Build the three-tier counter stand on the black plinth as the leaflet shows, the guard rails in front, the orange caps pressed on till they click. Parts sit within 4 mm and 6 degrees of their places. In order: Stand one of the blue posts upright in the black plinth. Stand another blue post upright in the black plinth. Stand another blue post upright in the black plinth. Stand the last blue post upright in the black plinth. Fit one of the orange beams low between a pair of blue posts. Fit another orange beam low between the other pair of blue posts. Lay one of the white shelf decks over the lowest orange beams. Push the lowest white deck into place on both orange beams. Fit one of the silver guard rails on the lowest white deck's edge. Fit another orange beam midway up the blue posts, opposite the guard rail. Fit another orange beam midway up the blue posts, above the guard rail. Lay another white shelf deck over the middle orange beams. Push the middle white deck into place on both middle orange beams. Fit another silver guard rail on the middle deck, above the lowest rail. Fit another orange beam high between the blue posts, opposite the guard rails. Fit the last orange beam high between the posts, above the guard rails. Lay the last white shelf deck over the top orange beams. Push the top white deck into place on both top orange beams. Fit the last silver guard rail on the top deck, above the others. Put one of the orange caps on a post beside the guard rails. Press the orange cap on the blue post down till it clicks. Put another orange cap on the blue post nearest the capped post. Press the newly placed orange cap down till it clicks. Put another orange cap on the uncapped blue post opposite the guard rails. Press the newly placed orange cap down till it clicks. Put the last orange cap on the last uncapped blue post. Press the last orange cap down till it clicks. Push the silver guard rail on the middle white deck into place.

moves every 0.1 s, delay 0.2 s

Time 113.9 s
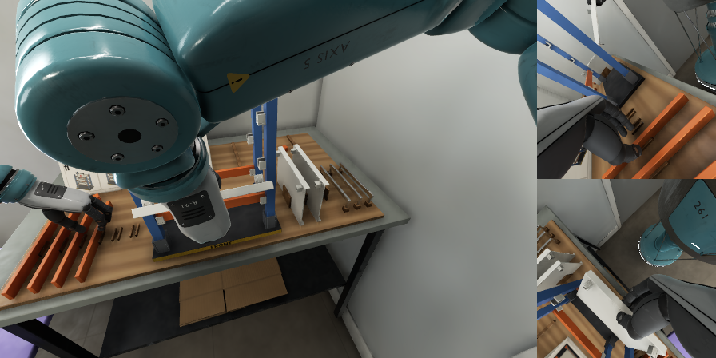C537 R478557310473544585521589460000t519544620i523558623m505557620e548495297 L397603333496599514404500472026t515474625i521433626m504433625e385554254 E484538

R496522515517500505500
R496520515517500504500
R496520515517500504500e478514504
R496520515517500505500e479522510
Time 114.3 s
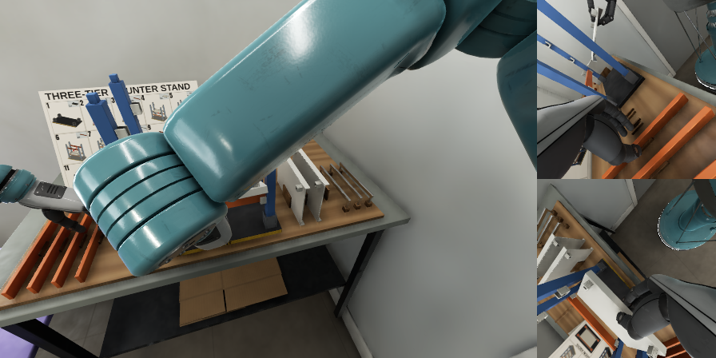C537 R476565317470520593514598483000t519544620i523558623m505557620e542495296 L398603333496599514404500472026t515474625i521433626m504433625e385554254 E484538

R496521515517499505500e480528513 L500500500
R496519514516500505500e481529512
R496515511513500504500e486527511
R497510507509500502500e490520507
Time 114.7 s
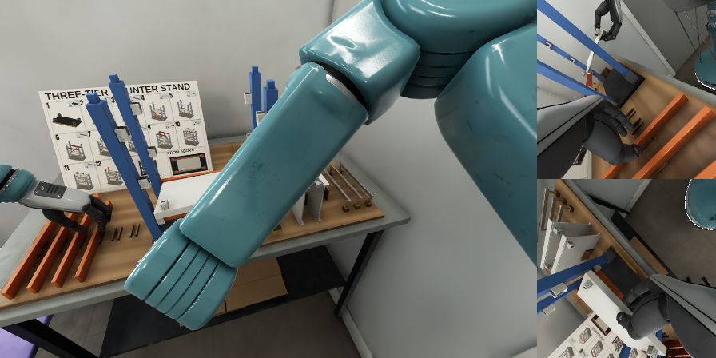C537 R474574325470492595507599510000t519544620i523558623m505557620e531507300 L397603333496599514404500472026t515474625i521433626m504433625e385554254 E484538

R499505503505500501500e494511503
hold
hold
hold
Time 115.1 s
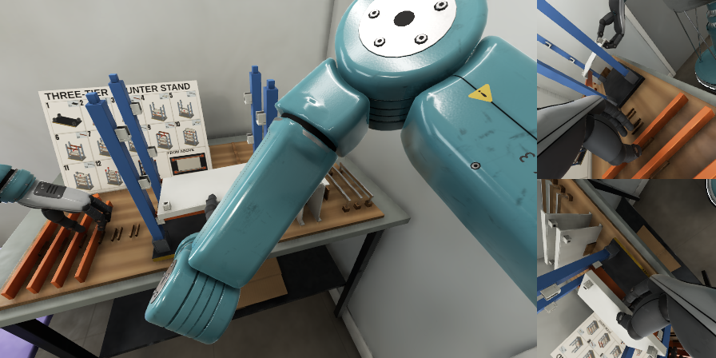C537 R473576326470483594504598519000t519544620i523558623m505557620e528512302 L397603333496599514404500472026t515474625i521433626m504433625e385554254 E484538

R501506503504496501500e502510506
R501511506509493503500e503521512
R502514507510492504500e504527514 Le500500500
R501513506510492504500e504526512
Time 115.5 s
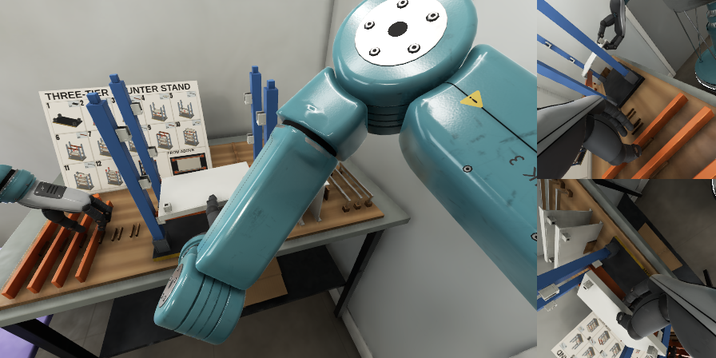C537 R473577327467479592503597523000t519544620i523558623m505557620e528514303 L398603333496599514404500472026t515474625i521433626m504433625e385554254 E484538

R501510503506495503500e504521509
R500506501e505515507
R500504500e503511504
R500503500501500500500e503510504
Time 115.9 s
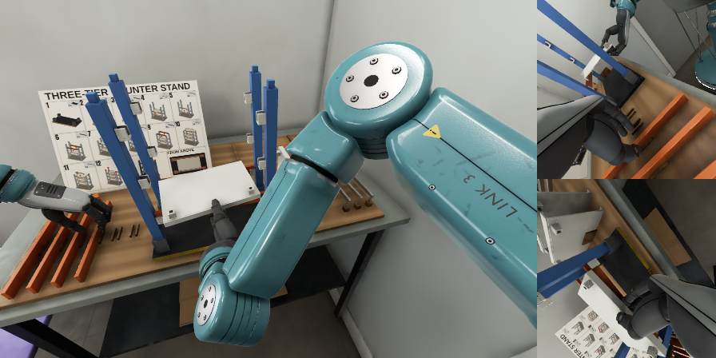C537 R473582329461468586495594533000t519544620i523558623m505557620e531525308 L398603333496599514404500472026t515474625i521433626m504433625e385554254 E484538

R500502500
hold
hold
hold
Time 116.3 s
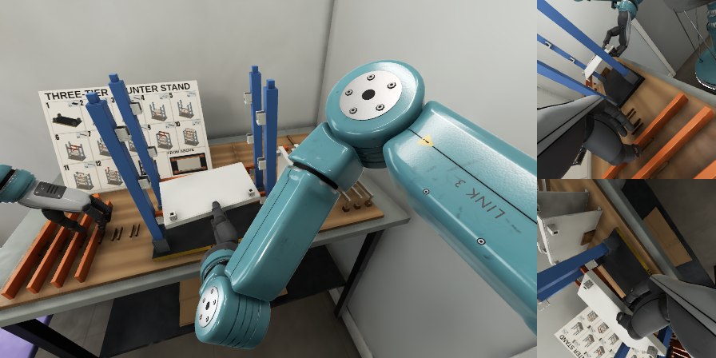C537 R473583329461468586495594533000t519544620i523558623m505557620e531528309 L398603333496599514404500472026t515474625i521433626m504433625e385554254 E484538

Rt499488501i500499500m500499500
Rt497482504i500499500
Rt498482504m500501500
Rt497481502i500501500m500501500
Rt497480501
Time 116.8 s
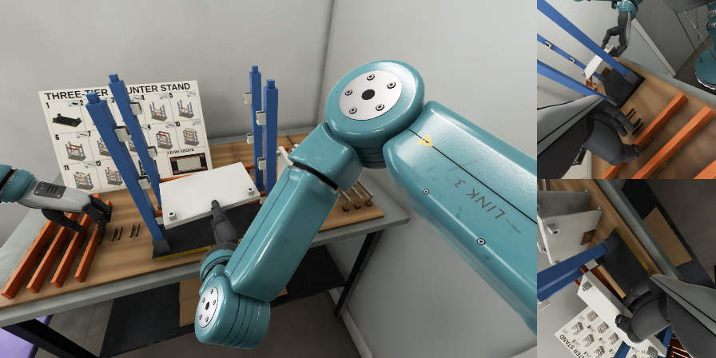C537 R473583329461467586495594533006t518535621i523557623m505556620e531528310 L398603333496599514404500472026t515474625i521433626m504433625e385554254 E484538

Rt497484501
hold
Rt499497500
hold
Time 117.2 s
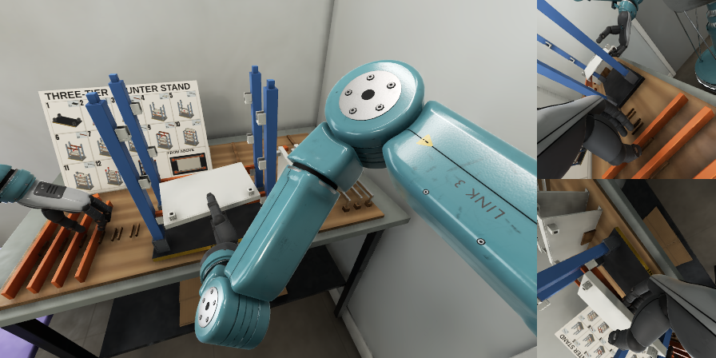C537 R473583329461467586495594534031t514512624i523558623m505557620e531528310 L397603333496599514404500472026t515474625i521433626m504433625e385554254 E484538

hold
hold
R500504500e501506502
R500508500e503512504
R501511500e504515505
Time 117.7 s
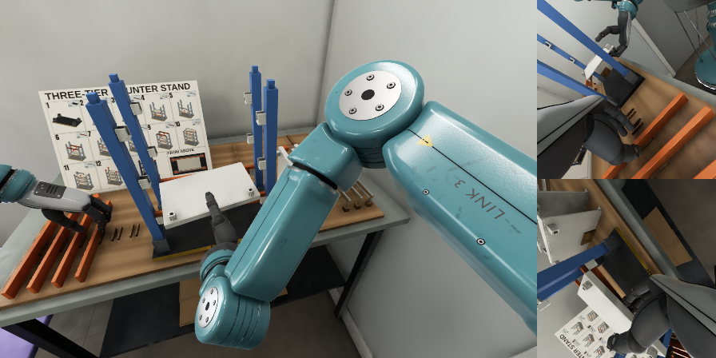C537 R473583329461467586495594534033t513509624i523558623m505557620e531528310 L398603333496599514404500472026t515474625i521433626m504433625e385554254 E484538

R501511499t500497500e501514503
R500509499t499495500e500510502
R500505499t499493500
R502502494
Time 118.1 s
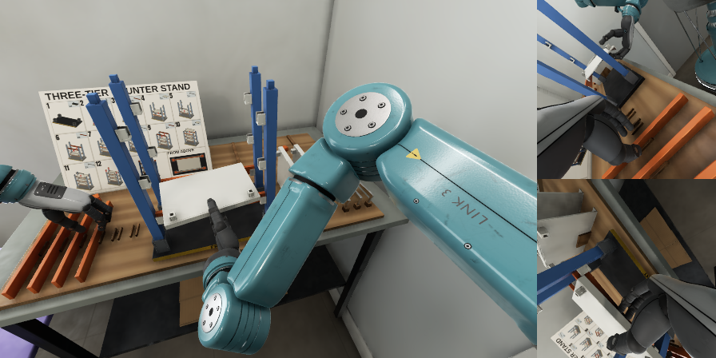C537 R474588329461467586495594533035t513508624i523558623m505557620e532534311 L398603333496599514404500472026t515474625i521433626m504433625e385554254 E484538

R504501488t499495500e500508501
R504500484t499496500e499509501
R504499484e501511502
R503495488t500498500e501506501
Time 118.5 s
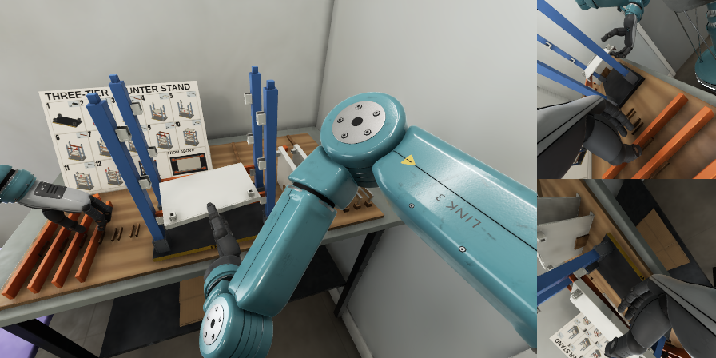C537 R475589325460468586495594533042t512501624i523558623m505557620e532537311 L397603333496599514404500472026t515474625i521433626m504433625e385554254 E484538

R502491494500500500500e501496500
R499487499e499487498
R498486501e500485498
R498491503
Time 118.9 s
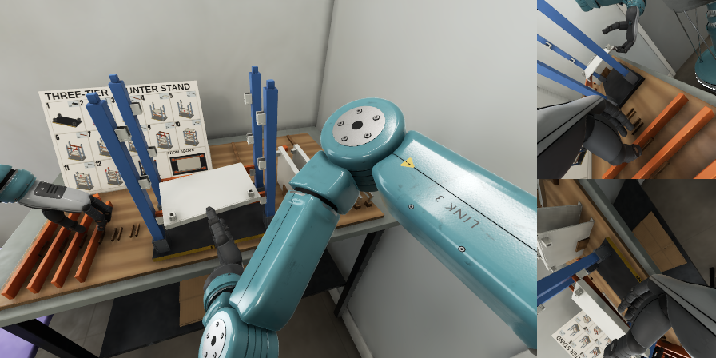C537 R476585321460468586495594533044t511498624i523558623m505557620e532537311 L397603333496599514404500472026t515474625i521433626m504433625e385554254 E484538

R498496506
R498499507
R498500507
R499500506
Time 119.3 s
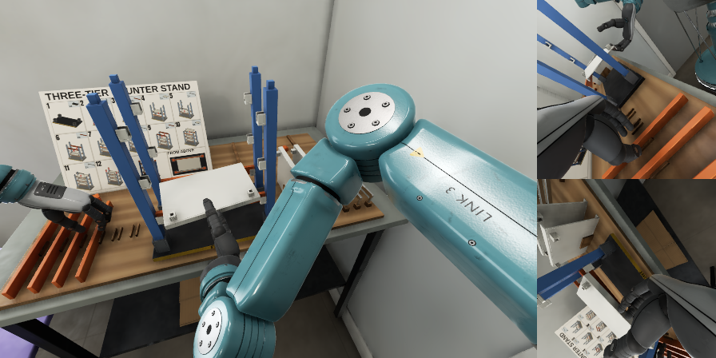C537 R475583323460468586495594533044t511498624i523558623m505557620e532534311 L397603333496599514404500472026t515474625i521433626m504433625e385554254 E484538

R500500507
R501500507
R501500507
R501500508
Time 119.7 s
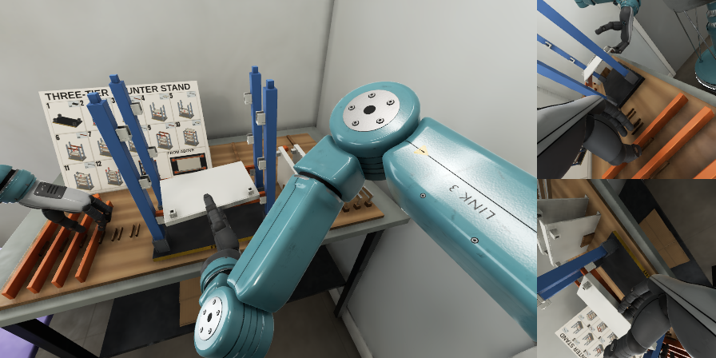C537 R474583326460468586495594533044t511498624i523558623m505557620e534534312 L397603333496599514404500472026t515474625i521433626m504433625e385554254 E484538

R500500507
R500500504
hold
R501500497
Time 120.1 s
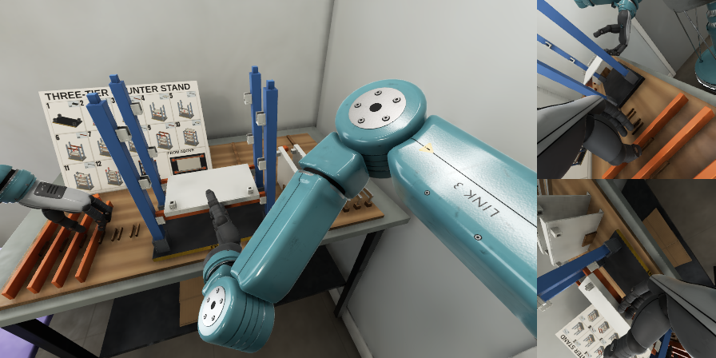C537 R475583329460468586495594533044t511498624i523558623m505557620e536533312 L397603333496599514404500472026t515474625i521433626m504433625e385554254 E484538

R502500494
R502500492
R502500491
hold
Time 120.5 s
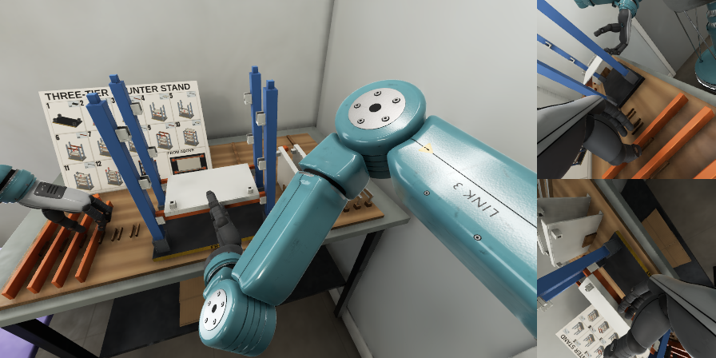C537 R475583327460468586495594533044t511498624i523558623m505557620e536533312 L397603333496599514404500472026t515474625i521433626m504433625e385554254 E484538

R501500498
hold
R500500500
R500500499t504503500i498506502m499508505
R502500493t504509500
R504500487t503513500e494501498
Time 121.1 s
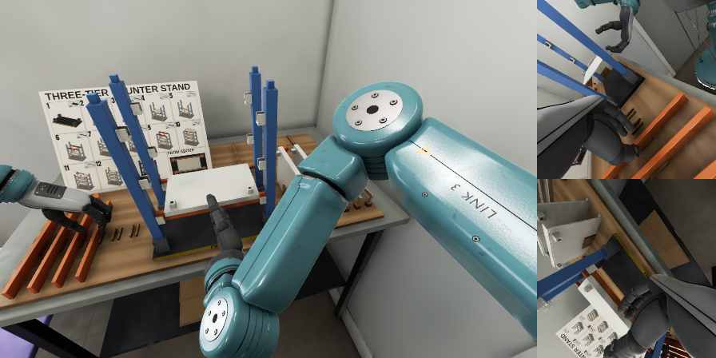C537 R476583325460468586495594533044t511498624i523558623m505557620e535534312 L397603333496599514404500472026t515474625i521433626m504433625e385554254 E484538

R504500483499500499500t501514500e492500497
R505499484499499497500t500515500
R506497490497498491500t500515500
R507495499494497485500t500514500
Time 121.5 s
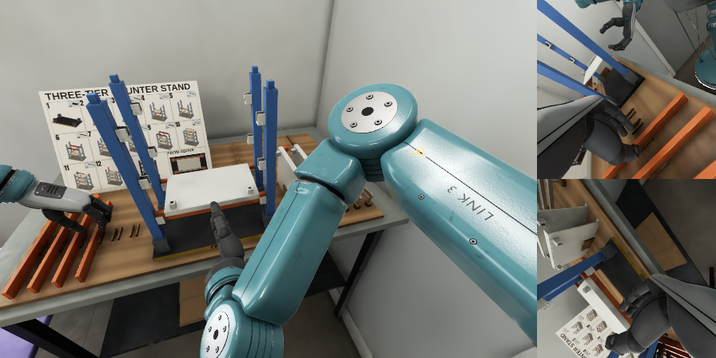C537 R477583321460468586496594533039t515510624i521564625m504564625e533534311 L397603333496599514404500472026t515474625i521433626m504433625e385554254 E484538

R512491505491496479500t500503500i500498500m500499500
R517487507488496475500t501507498i500494498m500496499
R522484509485495474500t500503500i500501500m500499500
R526483511483495475500t500507499i500498499m500499499
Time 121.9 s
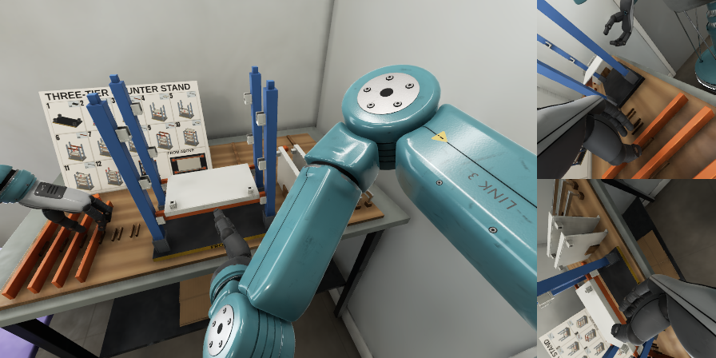C537 R480581319451484586514596525023t515526624i521563625m504564625e538528312 L397603333496599514404500472026t515474625i521433626m504433625e385554254 E484538

R529483513481495476500t499499501i500504501m500502500
R531484514479495478500t500502500i500499500m500501500
R534485517478494480500t500499501i500503501m500502501
R538486521477493481500
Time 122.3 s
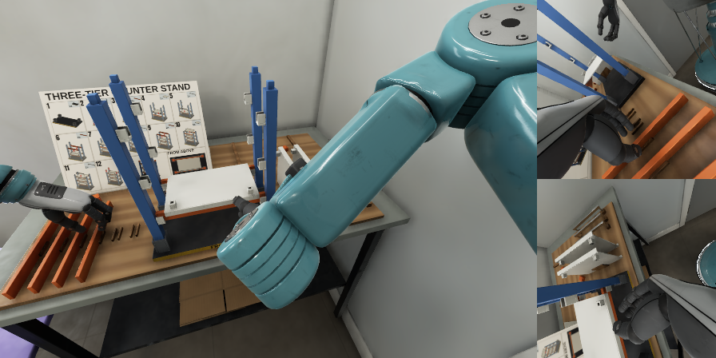C537 R491576323447524581547588505017t515530624i521561624m504563624e557514311 L397603333496599514404500472026t515474625i521433626m504433625e385554254 E484538

R542488525476491483500e546499489
R545490528475488484500
R548493532477486485500
R550496536479484486500
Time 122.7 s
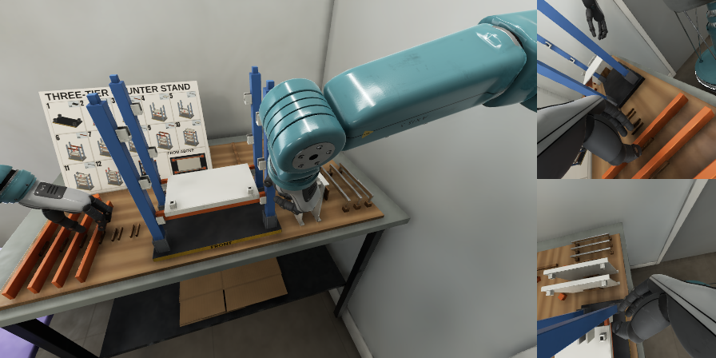C537 R507571331451562561570570485020t515529625i521564625m504565625e579511306 L397603333496599514404500472026t515474625i521433626m504433625e385554254 E484538

R550501539482482486500
R549504541485481485500
R547508542489481485500
R545512543493482485500e492505506
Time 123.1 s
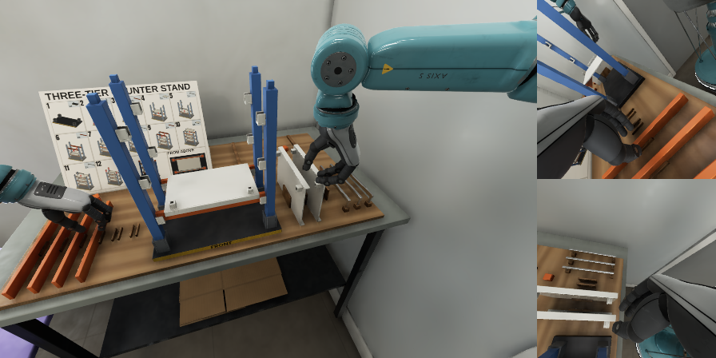C537 R528570345457586527586549483020t515529625i521564625m504565625e590516305 L397603333496599514404500472026t515474625i521433626m504433625e385554254 E484538

R543517544496483484500
R541521544497484484500
R538527543498485485500
R534533541500486485500
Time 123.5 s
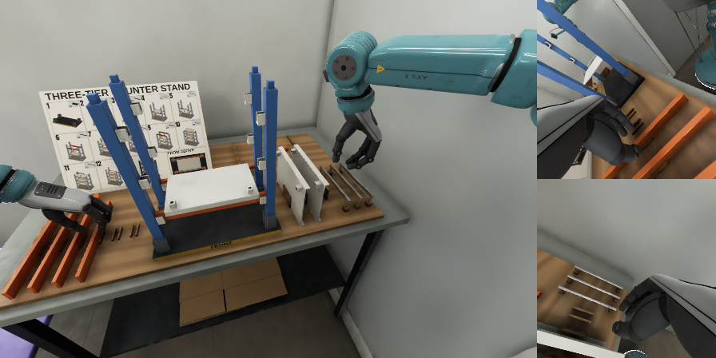C537 R548575362472596505596528502020t515529625i521564625m504565625e587519307 L397603333496599514404500472026t515474625i521433626m504433625e385554254 E484538

R525537533502487486500
R517538525502489488500
R509532515502492491500
R502522507502495494500
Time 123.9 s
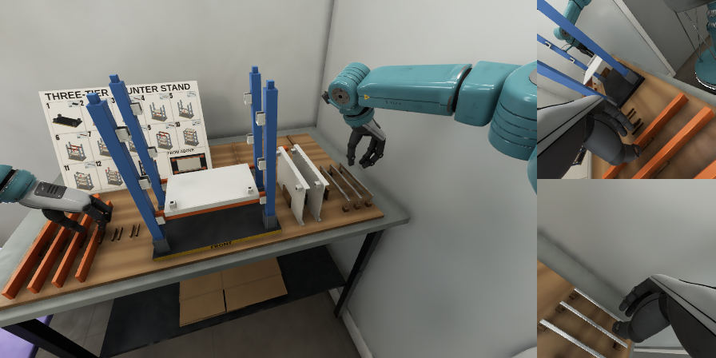C537 R563588378491600499598509520020t515529625i521564625m504565625e581527312 L397603333496599514404500472026t515474625i521433626m504433625e385554254 E484538

R499511502
hold
hold
hold
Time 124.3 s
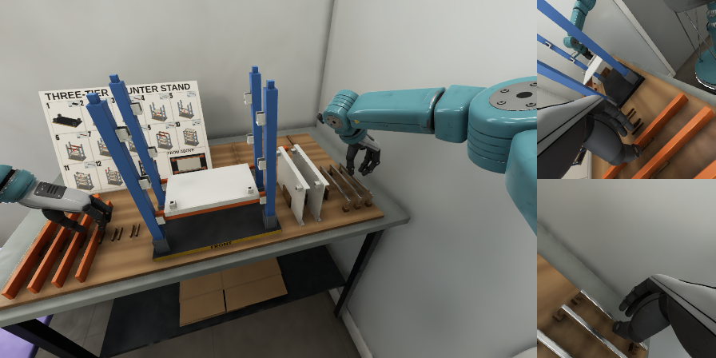C537 R566598382500600500596500527020t515529625i521564625m504565625e578532314 L397603333496599514404500472026t515474625i521433626m504433625e385554254 E484538

R499500500
hold
R499500500
R499500500
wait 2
R500506500t500502500i500499500
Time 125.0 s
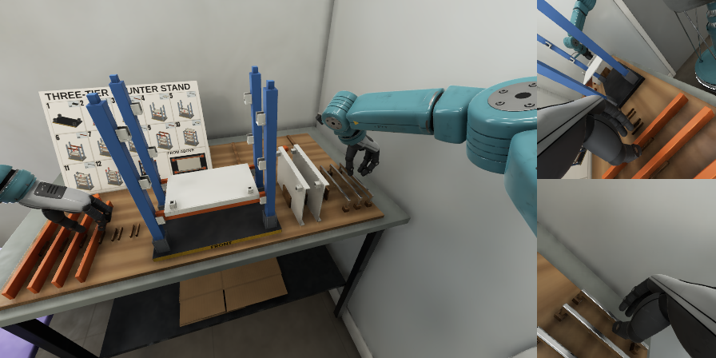C537 R566598382500600500596500527020t515529625i521564625m504565625e578532314 L397603333496599514404500472026t515474625i521433626m504433625e385554254 E484538

R499512500500499500500t500501500m500499500
R499514500
R499513500
R500508499
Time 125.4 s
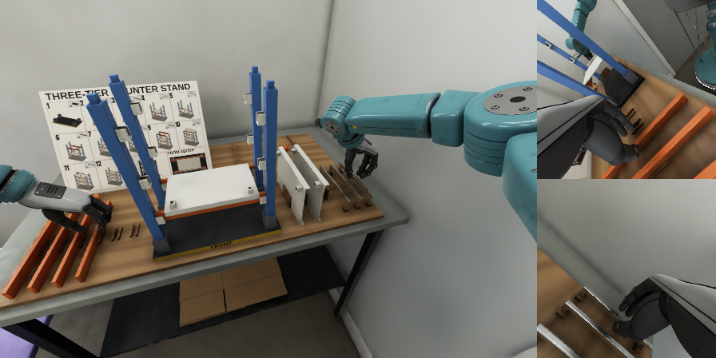C537 R565601382500600500596500528019t515530625i521564625m504564625e578533314 L397603333496599514404500472026t515474625i521433626m504433625e385554254 E484538

R500503500
hold
R500500500
Rt500507500i500494500m500493500
Rt503520494i500488496m500489495
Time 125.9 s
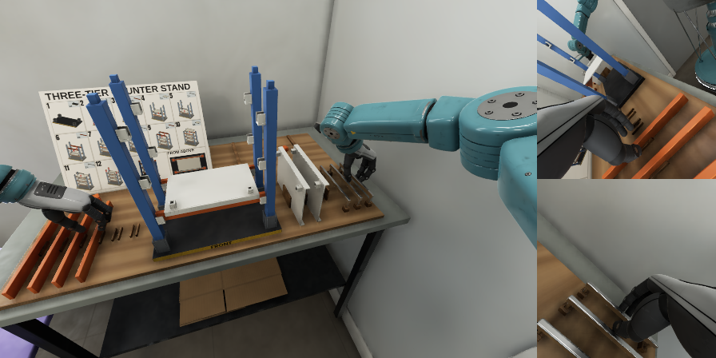C537 R565604382500600500596500528018t515530625i521563625m504564625e578535315 L397603333496599514404500472026t515474625i521433626m504433625e385554254 E484538

Rt504523491i500488496m501489495
Rt504522490i500489495m501489494
Rt503522489i500489495m501489494
Rt502522489
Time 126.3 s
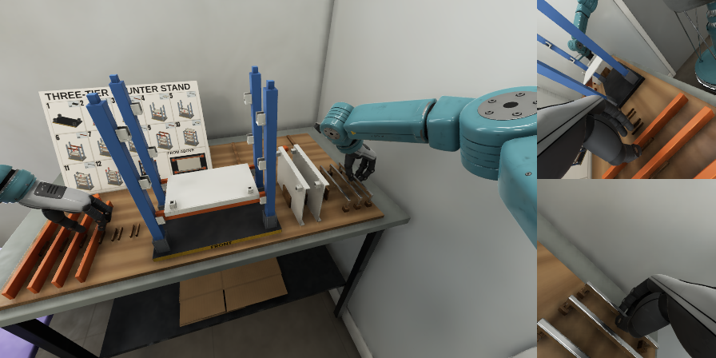C537 R565604382500600500596500528002t517540622i522557624m505557623e578535315 L397603333496599514404500472026t515474625i521433626m504433625e385554254 E484538

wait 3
Ri498488495
hold
hold
R499494501
R499487501
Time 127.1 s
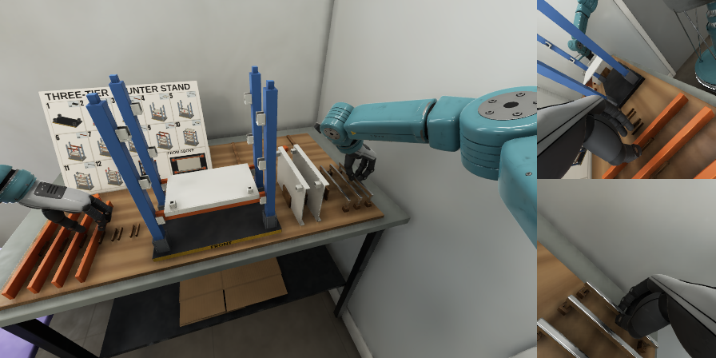C537 R565604382500600500596500528001t517541622i524557624m506557623e578535315 L397603333496599514404500472026t515474625i521433626m504433625e385554254 E484538

R500479500
R500474497500499500500
R496468490502496498500
R491463480503492495500
